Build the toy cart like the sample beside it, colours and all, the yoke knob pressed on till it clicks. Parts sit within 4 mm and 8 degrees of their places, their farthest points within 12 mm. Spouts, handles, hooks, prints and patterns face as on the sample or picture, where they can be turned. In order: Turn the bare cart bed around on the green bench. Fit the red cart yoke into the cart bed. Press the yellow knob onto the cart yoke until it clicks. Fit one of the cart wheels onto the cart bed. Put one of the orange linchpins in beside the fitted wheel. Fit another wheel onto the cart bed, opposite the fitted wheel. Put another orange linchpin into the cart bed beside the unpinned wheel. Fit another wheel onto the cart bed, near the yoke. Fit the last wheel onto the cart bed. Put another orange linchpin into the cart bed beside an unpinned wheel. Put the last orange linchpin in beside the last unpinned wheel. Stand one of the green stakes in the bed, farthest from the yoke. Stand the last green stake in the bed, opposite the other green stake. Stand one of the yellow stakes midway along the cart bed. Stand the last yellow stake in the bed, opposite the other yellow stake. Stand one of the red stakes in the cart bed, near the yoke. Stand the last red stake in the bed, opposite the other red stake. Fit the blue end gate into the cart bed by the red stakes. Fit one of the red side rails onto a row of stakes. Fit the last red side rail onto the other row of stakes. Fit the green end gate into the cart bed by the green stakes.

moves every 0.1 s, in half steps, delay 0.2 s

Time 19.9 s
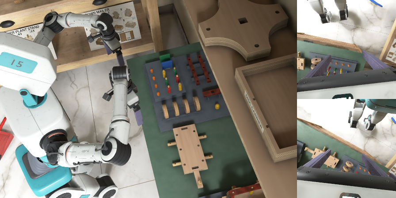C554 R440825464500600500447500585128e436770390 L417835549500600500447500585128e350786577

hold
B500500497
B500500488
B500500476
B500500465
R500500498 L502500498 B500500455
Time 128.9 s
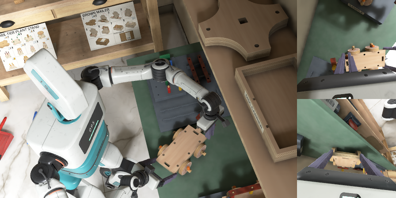C554 R470883424549569553427500568110e405813325 L522861448499600499432498427012e475807506

L469560476
L481550487
L492532496
L500518500
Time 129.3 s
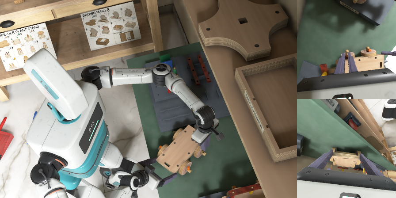C554 R470883424549569553427500568110e405813325 L516873441500600499432499427012e475812503

L500510502
L500506500
hold
hold
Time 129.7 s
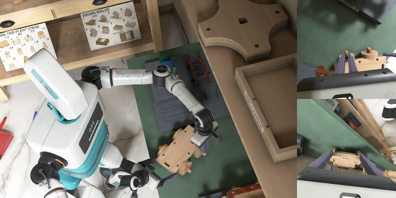C554 R470883424549569553427500568110e405813325 L516877440499600499432499427012e475815504

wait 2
L502502500
L502506500
L500510500
L500512500
L500512500
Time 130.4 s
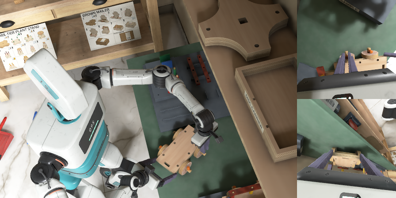C554 R470883424549569552427500568110e405813325 L516877440499600499432499427012e475815504

L500510500
L500510500
L500512500
L500514500
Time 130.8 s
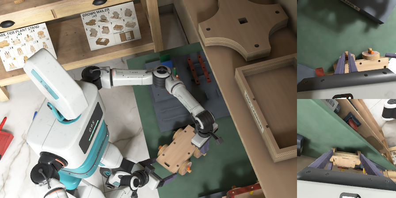C554 R470883424549569552427500568110e405813325 L516880440499600499432499427012e475816504

L500514500
L500516500
L500516498
L500514498
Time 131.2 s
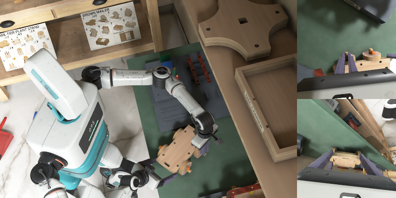C554 R470883424549569552427500568110e405813325 L516882440499600499432499427012e475817504

L500514500
L500512500
hold
hold
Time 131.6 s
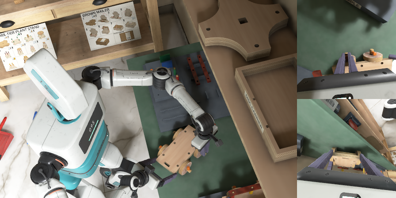C554 R470883424549569552427500568110e405813325 L516884440500600499432499427012e474819503

L500504500500500502512
L500500500
hold
L500496500
L500482500
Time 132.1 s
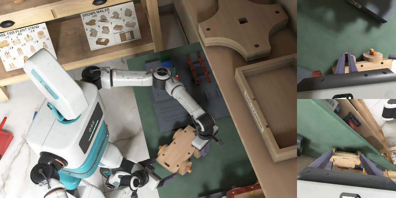C554 R470883424549569552427500568110e405813325 L516884440499600499432498427020e474818503

L500466502500500500508
L495448514
L489436529
L477442553
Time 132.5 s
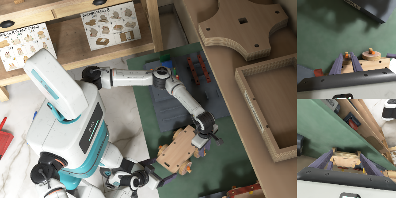C554 R470883424549569552427500568110e405813325 L516880440499600499432498427032e475817503

L466456574500500500500
L460472588
L457484594
L457492596
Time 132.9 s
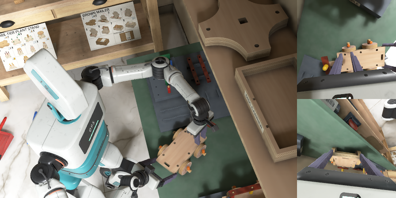C554 R470883424549569553427500568110e405813325 L511868452500600499432499427032e474812517

L455498594
L455500594
L457500594
L457500594
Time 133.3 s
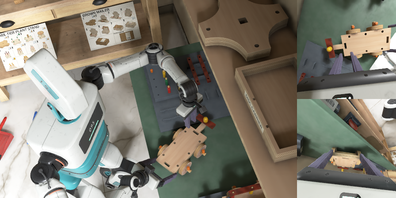C554 R470883424549569552427500568110e405813325 L502866472500600498432499427032e467812539

L455500596
L455500594
L457500594502500500500
L457500594
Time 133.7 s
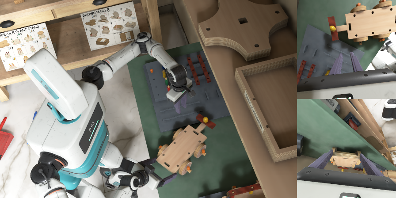C554 R470883424549569552427500568110e405813325 L492865494500600499432499427032e453812557

L457498592
L457498592
L457500594
L457500594
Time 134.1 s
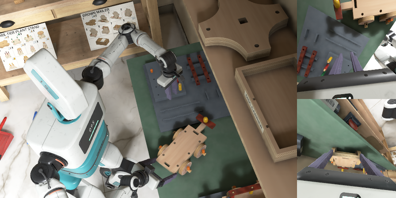C554 R470883424549569552427500568110e405813325 L482865515500600499432499427032e434809572

L457500594e405488525
L457500594
L459500592
L457504594
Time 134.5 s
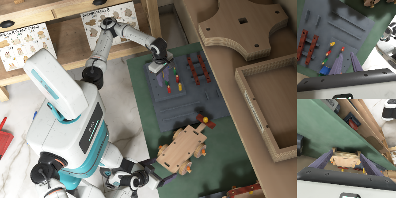C554 R470883424549569552427500568110e405813325 L472865536500600499431499427032e411805580

L457508594
L460518590e430494495
L462532584502500500500e438502493
L469548567
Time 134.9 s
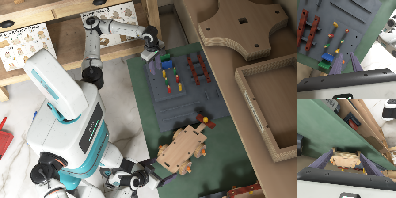C554 R470883424549569552427500568110e405813325 L463866557500600499432499427032e391802581

L480556545
L491546524
L498528508
L500516500
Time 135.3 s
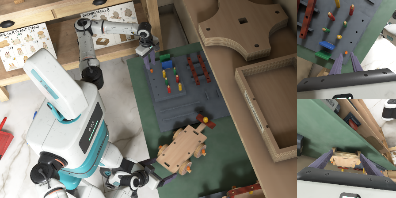C554 R470883424549569552427500568110e405813325 L456876571500600499432499427032e382802579

L500510498
hold
L500500500
L500500500
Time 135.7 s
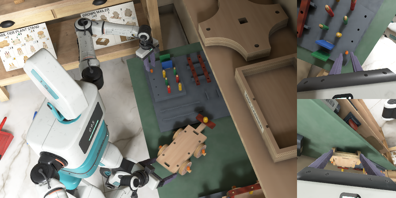C554 R470883424549569552427500568110e405813325 L456880572500600500432499427032e382802579

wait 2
L498516500
L496530500
L496528500
L500520500e502508500
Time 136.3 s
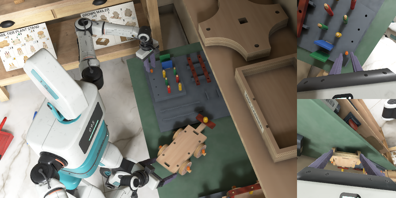C554 R470883424549569552427500568110e405813325 L455883572499600500432499427032e382802579

L500512500
hold
hold
L500500500502500500468
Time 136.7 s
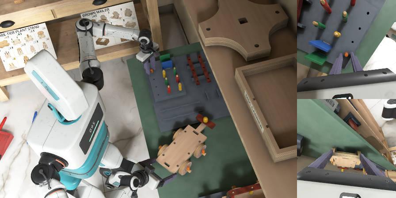C554 R470883424549569552427500568110e404814325 L455887572500600500432500427032e382803579

hold
hold
hold
hold
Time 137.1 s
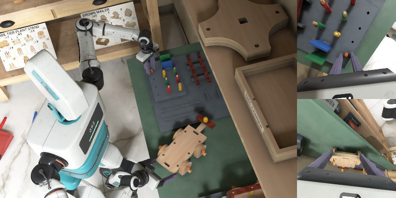C554 R470883424549569552427500568110e405814325 L455887572500600501432500427032e382803579

hold
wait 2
L500482500
L500466500
L500462498
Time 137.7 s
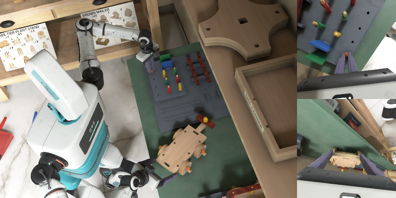C554 R470883424549569552427500568110e405814325 L455887572500600501432500427012e382803579

L502464492
L507472472
L515480449
L522486425e534508508
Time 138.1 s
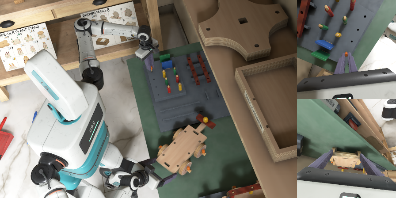C554 R470883424549570552427500568110e405814325 L455879572500600501432500427012e381802579

L526490409e552512509
L529492401e566512507
L527494399e576512504
L527496397498500500500e582514500
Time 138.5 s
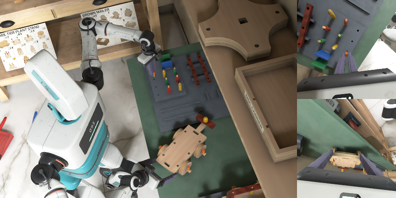C554 R470883424549570552427500568110e405814325 L460875556500600501432501427012e389803580

L527496397
L529496399
L527496399
L527496399
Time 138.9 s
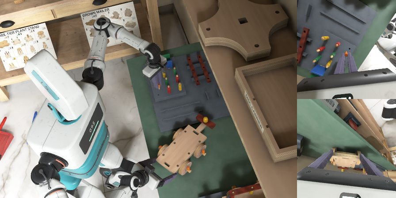C554 R470883424549570552427500568110e405814325 L466874533500600501432500427012e408806580

L529496399
L529496397
L529496397
L529496399498500500500e592510430
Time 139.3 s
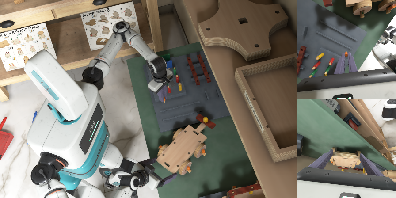C554 R470883424549570552427500568110e405814325 L472873511499600501432500427012e432810573

L529498399e584504424
L527500403
L524504409
L517508429
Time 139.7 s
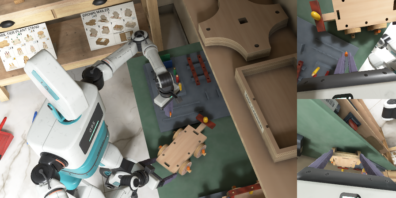C554 R470883424549570552427500568110e405814325 L479872488499600501432499427012e453813557

L512512453
L507516478
L502518494
L500514500
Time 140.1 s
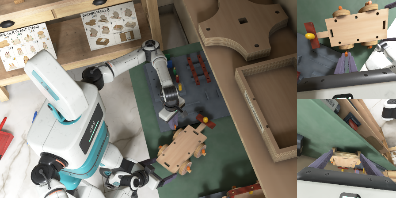C554 R470883424549569552427500568110e405814325 L483874472499600500432500427012e464815543

L500510500
hold
hold
hold
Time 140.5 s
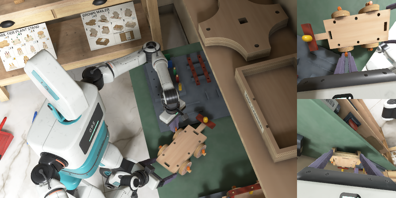C554 R470883424549569552427500568110e405814325 L483877471499600500432499427012e464817543

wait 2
L500502502
L498506502
L498510500
L500510500
L500510500
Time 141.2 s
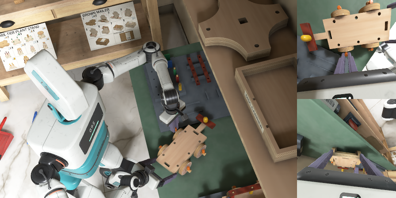C554 R470883424549570552427500568110e405814325 L483878471499600500432499427012e464817543

L500512500
L500512500
L500512500
L500514500
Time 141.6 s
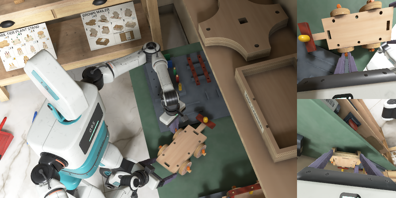C554 R470883424549570552427500568110e405814325 L483880471499600500432499427012e464818543

L498514500
L498514500
L500514500
L500514500500500502500
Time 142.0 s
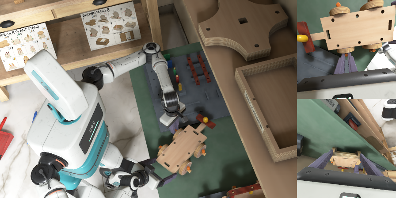C554 R470883424549569552427500568110e405814325 L483882471500600500432500427012e463819543

L500514500
hold
L498508500
hold
